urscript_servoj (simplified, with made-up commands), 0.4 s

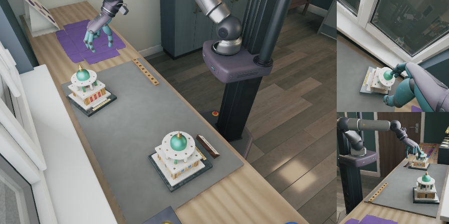R joints 55 54 85 86 -67 51 19, 646 -17 285, 4 0 -100, 96 26 4, 60, tips 15 9 124, 24 84 125, 7 84 126, -10 40 66, -22 39 59. Torso joints 657. Base. Camera 603 901 798, -18 -66 -73, -96 27 -1
servoj([0.9542, 0.9456, 1.4878, 1.5019, -1.1610, 0.8848, 0.3255])
rq_move(95)
set_thumb([0.015, 0.009, 0.124])
set_index([0.024, 0.084, 0.125])
set_middle([0.007, 0.084, 0.126])
set_ring([-0.010, 0.040, 0.066])
set_little([-0.022, 0.039, 0.059])
set_torso([0.657])
set_base([0.000, 0.000, 0.0000])

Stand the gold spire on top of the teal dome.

halt
